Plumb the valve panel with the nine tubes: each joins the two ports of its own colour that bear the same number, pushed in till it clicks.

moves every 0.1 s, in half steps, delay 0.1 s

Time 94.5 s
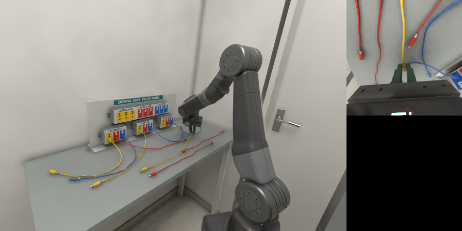C518 R535601479512591541404500527011e553494385

R455494509500462500500
R455494509502464501500
R455494509500464503500
R455494509499462502500
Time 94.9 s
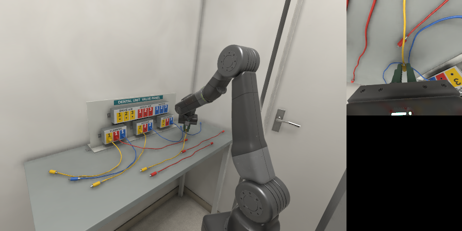C518 R525600482499591543400500499011e552495386

R455492509500462500500
R455494509500462500500
R455494509500462500500
R457492511500462500500
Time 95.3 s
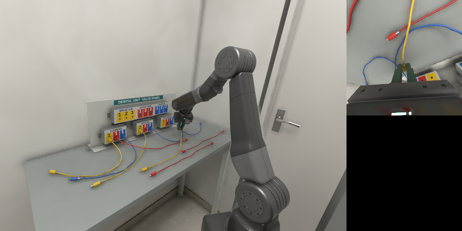C518 R515599484488591540404500470011e550496388

R457492511500462500500
R457494511502462501500
R455494509502462501500
R457494511500464500500
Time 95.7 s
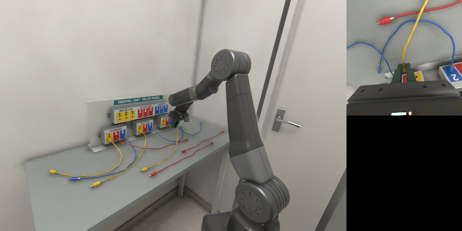C518 R505598487476590536417500444011e548498391

R458496512500468500500
R466502513500476500500
R473506514500486500500
R481506513
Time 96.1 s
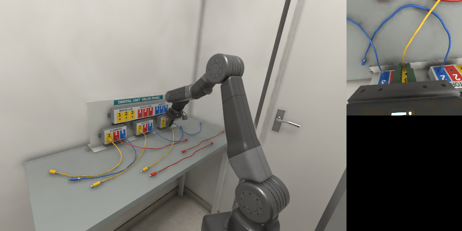C518 R497598490471591530428500430011e544501396

R489504509500498500500
hold
R503500500
hold
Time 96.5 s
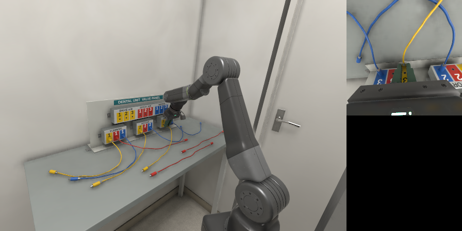C518 R495599492470591530429500429011e543503397

hold
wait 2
R496498502
R492498506
R489498509
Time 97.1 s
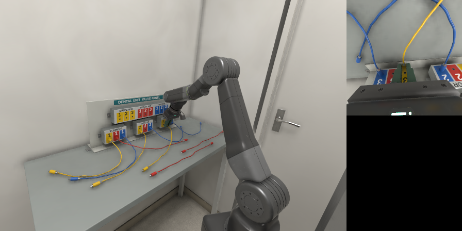C518 R495599492471591530429500430011e543503398

R490496512
R487498512503500503500
R482498519506500505500
R477498525506500508500
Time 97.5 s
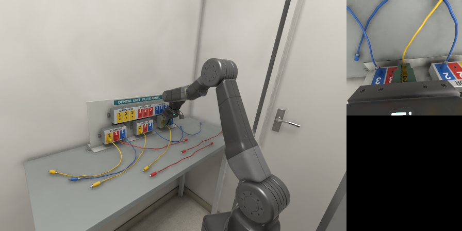C518 R493599494470591530429500429011e541505400

R470498532508500509500
R471498531
R478498523
R486498514507502504500
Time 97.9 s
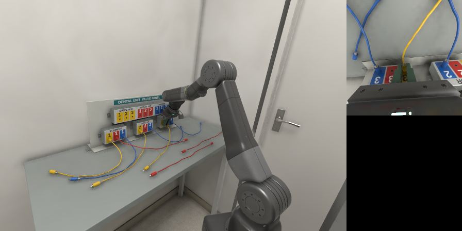C518 R492599495470591529429499429011e541506401

R495498506506500502500
R500498500503500503500
R504498495502500501500
R504498495
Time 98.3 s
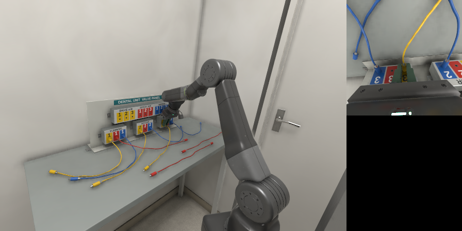C518 R492599495470591530429500430011e541505400

hold
hold
R504498495500500500513
R504498495
R504498495
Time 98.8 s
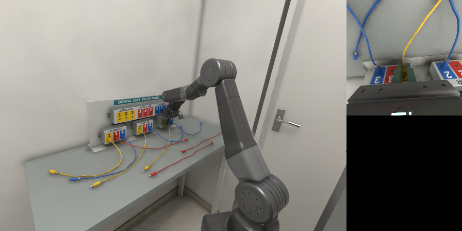C518 R492599495470590530429500430011e541505399

hold
hold
hold
R501494498
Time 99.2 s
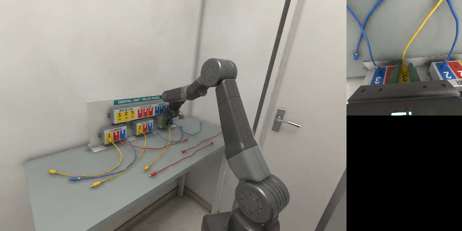C518 R493599494470590530429500430024e542504399

R504488495
R509478489500498500500
R515470482500494500500
R523472470500486500503
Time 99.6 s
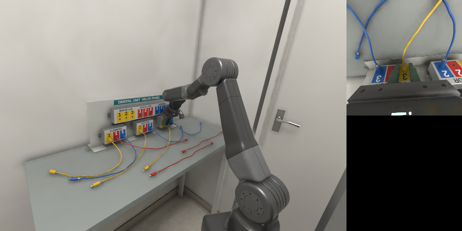C518 R494596493470591530430500429024e544502397

R532484453500476500500
R536496442500468500500
R537504434500464500500
R538506433500462500500
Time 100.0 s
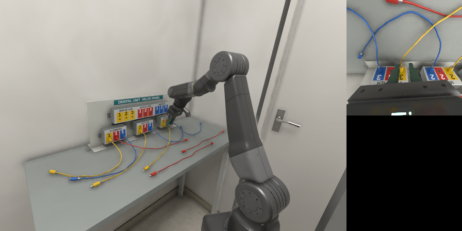C518 R500593482464590524445500416027e550497390

R541506433500462500500
R541506433498462499500
R540508434498460499500
R538508433500460500500
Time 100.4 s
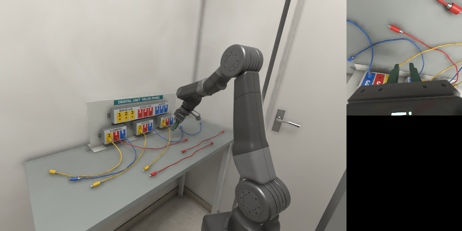C518 R509595468459591512471500404027e557493384

R540506431500462500500
R540506431498462499500
R538508433498460499500
R540508434500460500500
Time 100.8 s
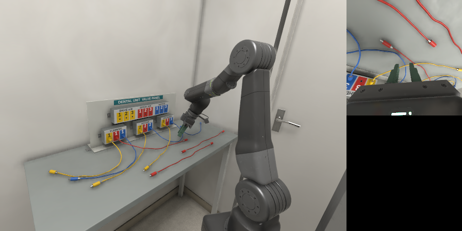C518 R517597453458591500501500400027e561490378

R540506434500462500500
R534510437500466500500
R524516447498470499500
R513520463498478499500
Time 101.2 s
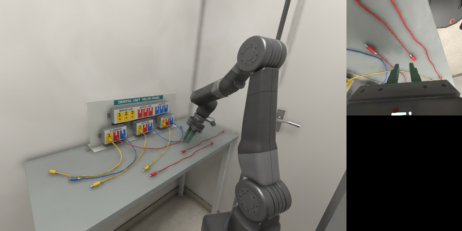C518 R525599439459590489528501404027e564488374

R503518481
R499512492500498500500
hold
hold
